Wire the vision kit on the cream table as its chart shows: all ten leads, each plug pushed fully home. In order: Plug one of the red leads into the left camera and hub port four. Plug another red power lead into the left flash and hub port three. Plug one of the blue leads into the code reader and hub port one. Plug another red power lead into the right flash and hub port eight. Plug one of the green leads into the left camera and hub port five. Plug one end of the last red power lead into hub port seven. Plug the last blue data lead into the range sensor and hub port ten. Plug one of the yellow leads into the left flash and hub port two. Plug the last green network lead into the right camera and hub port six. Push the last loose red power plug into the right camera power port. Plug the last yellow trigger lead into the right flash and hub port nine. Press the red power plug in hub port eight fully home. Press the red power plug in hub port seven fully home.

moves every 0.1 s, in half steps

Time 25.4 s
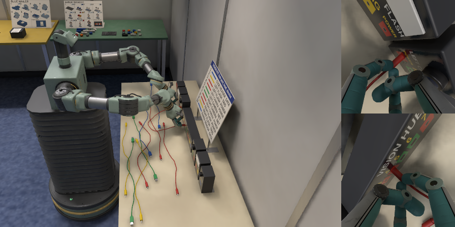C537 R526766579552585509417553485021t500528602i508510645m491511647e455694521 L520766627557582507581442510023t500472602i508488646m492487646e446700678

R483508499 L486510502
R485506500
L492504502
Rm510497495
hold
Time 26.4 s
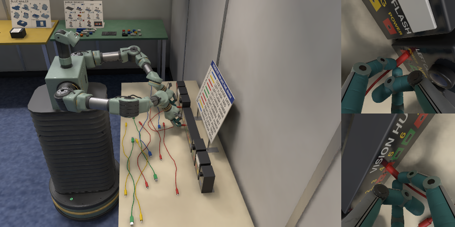C537 R524767579554584509417554485014t500528603i507504644m492503645e454694519 L519767627559581507580441509021t500472601i511492644m489492644e446700679

Li505498501m494497501
Lt500500501i500501502m500501502
Li498502502m502502502
Lm503503501
Lt500500501
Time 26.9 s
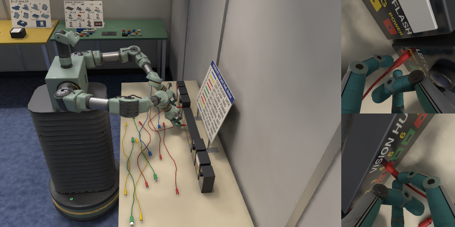C537 R524767579554584509417554485014t500529603i507504644m492503645e454694519 L519767628559581507580441509025t500472602i515492646m486491646e446700679

hold
hold
Ri509505499m491505499
hold
Rt500500499
Rt500499498i506503502m494503502
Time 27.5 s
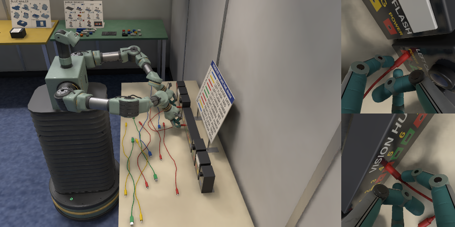C537 R524768579554584509417554485023t500528603i513507643m486507644e454694519 L519767628559581507580441509024t500472602i514492646m487492646e446700679

Ri500500502m500501502
Rt500500499i498499503m502500502
Rm503499501
Rt500500501m503499501
hold
Rt500500501
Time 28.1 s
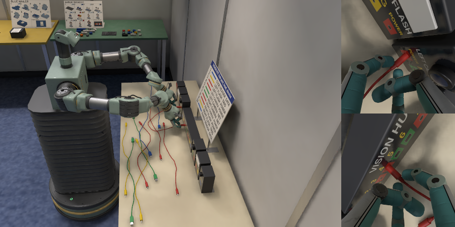C537 R524768579554584509417554486024t500528601i514508646m486508646e454694519 L519767628559581507580441509024t500472602i514492646m487492646e446700679

Rt500500501
hold
hold
R487480500 L487480500
R478462497500502500500 L477462499500498500500
R465442490499506498500 L462442500499490498500
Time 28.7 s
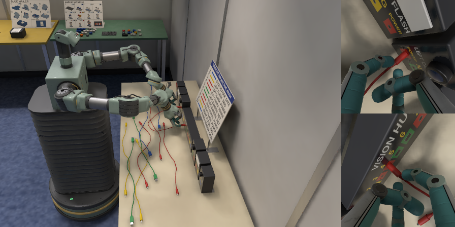C537 R523766579554584509417554486023t500528602i514508646m487507647e454692518 L518766627559581507580441510024t500472602i514492646m487492646e445698680

R456434481499514496500 L450434501501482497500
R454440469498526494500 L447440506503470495500e495442485
R456452455498536492500 L447454511503462495500
R462468447497544490500e489468491 L452468515504456494500
R466478441499548490500e490470495 L457478518504456494500
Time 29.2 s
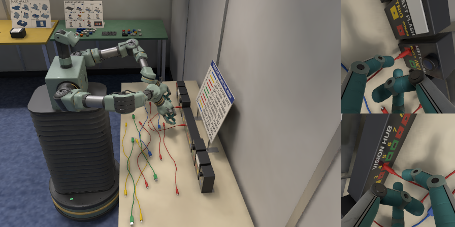C537 R515755571558581497419558501023t500528602i514507646m487507647e450684514 L508755629558579521574438526024t500472602i514492646m487492646e444688678

R470482438498548488500e493476498 L460482519504454494500
R470484438498550488500 L461484521503452495500
R470484440496550489500 L460486519503452495500
R471486442497550490500 L460488519503450495500
R471488444498550492500 L459490517503450497500
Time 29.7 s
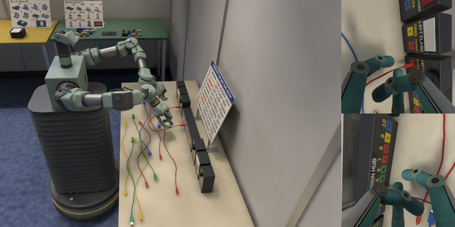C537 R509752559559577476428564527023t500528602i514508646m487507647e449679513 L500753633551576540560435546024t500472602i514492646m487492646e444683671

R471490444498550492500 L459492517501450497500
R472494446498550494500 L460494513499450498500
R473494448501548496500 L460496513499450498500
R473498450501548497500 L462500512497450499500
R473502450502550499500 L462502512497450499500
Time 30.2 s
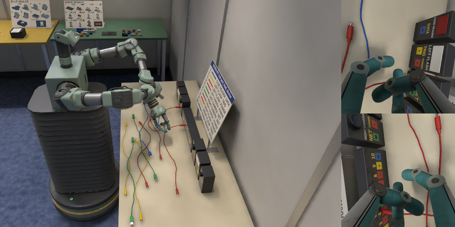C537 R504752547551575458443566549023t500528602i514508646m487507647e448678514 L492752636536576555540435564024t500472602i514492646m487492646e445681665

R474506452503550501500 L462504512496450499500
R475508454505550503500 L461506510494450502500
R476508453508550504500 L461508510494450502500
R475508454508550504500 L463510508492450502500
R477510455508548504500 L464510505492452502500
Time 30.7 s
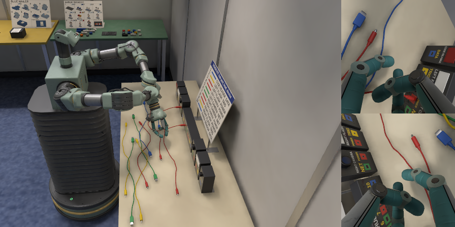C537 R499754537533578447462563568023t500528602i514508646m487507647e448679512 L485754638515578561516437576024t500472602i514492646m487492646e446683662

R474512458506548506500 L465512503492454502500
R475516462506548506500 L466514500492454502500
R474520466506548504500 L467520496492456502500
R477532476505540503500 L470532493492458502500
R482540485505532503500 L474542492494464502500
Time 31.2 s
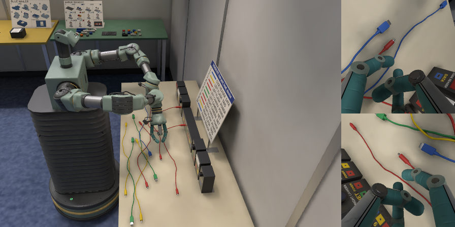C537 R494759530513581443483559579023t500528602i514508646m487507647e448683510 L478758638495581558493442581024t500472602i514492646m487492646e447688661

R488546495 L482548495496476501500
R494542500 L489544497
R496530501 L494530502
L496516501
hold
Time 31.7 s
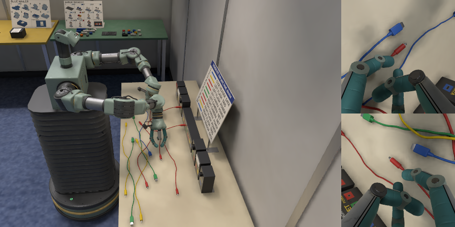C537 R493766529509582443487557581023t500528602i514508646m487507647e450689510 L477766637491582557487442581024t500472602i514492646m487492646e448695661

hold
hold
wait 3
R497496503
L497496503
hold
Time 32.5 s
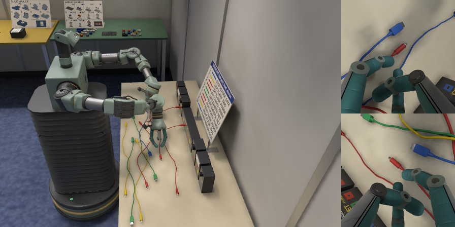C537 R493766529509582443487557581023t500528602i514508646m487507647e450689510 L477766637491582557487442581024t500472602i514492646m487492646e448695661

hold
L499498503
hold
hold
R500510494487500498500 L496514508513500502500
R502524487475498495500 L496528514524500503500
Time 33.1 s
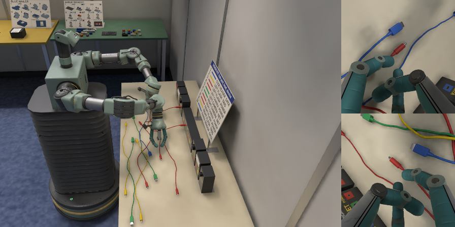C537 R493766529509581443487558580023t500528602i514508646m487507647e450689511 L477766637491581557487442580024t500472602i514492646m487492646e448695661

R504540480473498494500 L495542518527500504500
R503544478480498496500 L497546522520500502500
R502540480 L494540521
R501530483 L494532521
R501522483 L492522521
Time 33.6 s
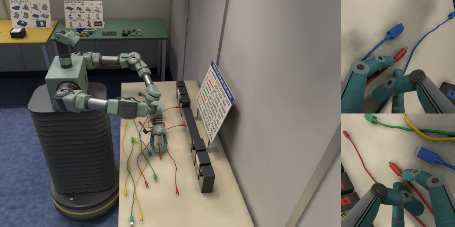C537 R494774525511573433488568572023t500528602i514508646m487507647e453694515 L476774641489573567488432572024t500472602i514492646m487492646e448701656

R501514483 L494516521
R500510485 L495510516
R499508490 L495508512
Rm500501500 Li500500501m500499501
Ri500502501m499502501 Li500498502m499498502
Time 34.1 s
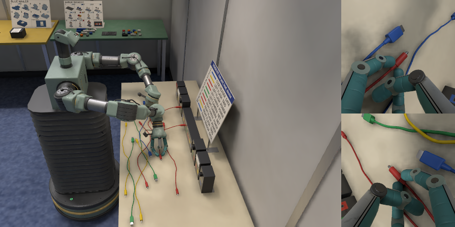C537 R494776523511573433488568572022t500528602i513506646m487506646e452696514 L476776643489573567488432572022t500472602i513494645m487494646e448702658

Ri501503502m498505501 Li501496503m498496503
Ri501505503m497507502 Li502494504m497494504
Ri502507504m496508503 Li503492504m496492504
Ri503509504m496509504 Lt500500499i505490503m495491503
Ri505510504m495510504
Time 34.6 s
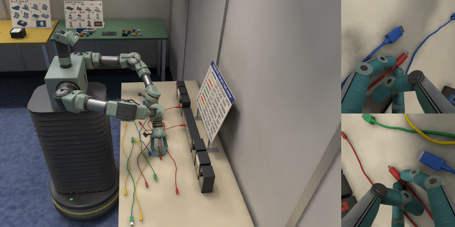C537 R494776522511573433488568572022t500528602i512506647m487507646e452696514 L476776644490573567488432572021t500472602i512494647m488493647e448702658

hold
hold
Lt500500501i490506496m510506496
Li483510489m517510489
hold
Li487505492m513505492
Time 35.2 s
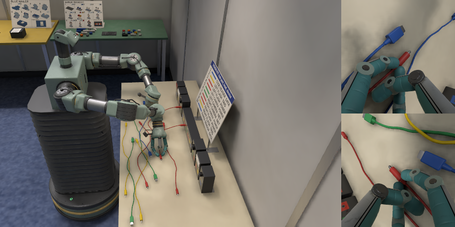C537 R495776522511573433488568572022t500528602i512507647m487508647e452696514 L476777644489573567488432572014t500472602i508498644m491498644e448703658

Li489500495m511500495
Lt500500499
hold
hold
hold
Ri491495496m509494497
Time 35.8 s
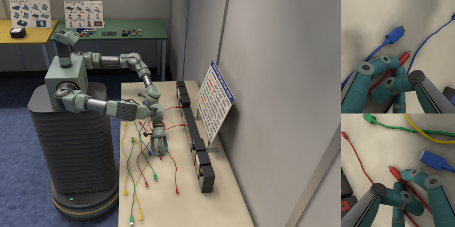C537 R495776522511573433488568572022t500528602i512507647m488508647e452695514 L476777644489573567488432572014t500472601i508499644m492499644e448703658

Ri483490489m517490490
Rm516490490
Ri488495493m512495493
Ri489500495m511499495
hold
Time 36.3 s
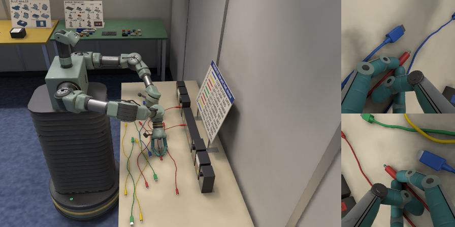C537 R495777522511573433488568572014t500528602i508500644m492501644e452696513 L476777644489573567488432572014t500472601i508498644m492498644e448703658

hold
hold
hold
hold
R497478505 L498480501
R499460509499496498500 L500462500500502500500
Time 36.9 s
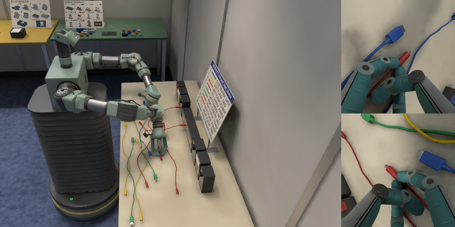C537 R494777522511573433488568572014t500528602i508501644m492502645e452696513 L476777644489573567488432572014t500472601i508498644m492498644e448702658

R503444522499486498500 L508446504500516500500
R507442535500474500500e498456513 L516442512500530500500
R513448546500462500500 L523450520500544500500
R517456551499456503500 L529458524500550500500
R519464553501452502500 L529466526502552499500
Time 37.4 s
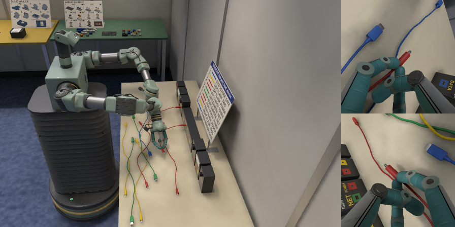C537 R497767529523573436476568569013t500528602i507502644m493502644e451687515 L480767646502573568503432573014t500472601i508498644m492498644e447693661

R519470553501452502500 L529470524502552499500
R517474551500454500500 L528474521501552497500
R515476552500456500500 L526476517499552498500
R513478555500456500500 L525480511499552498500e491486545
R511480560500456500500 L523484507500552500500
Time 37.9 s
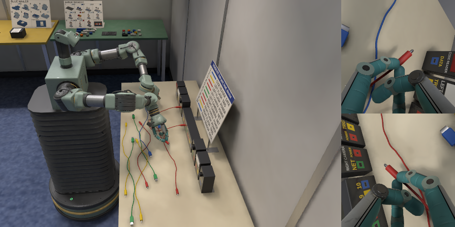C537 R501762539541574446455568558013t500528602i507502644m493502644e451683516 L486763649527573563527431567013t500472601i507498644m493498644e446687669

R509484568502454499500 L524486503500550500500
R510488577502452499500 L523488499500550500500
R506492582501450502500 L522490495500550500500
R505494587501450502500 L520492491499552498500
R503496587501450502500 L521494487501552497500
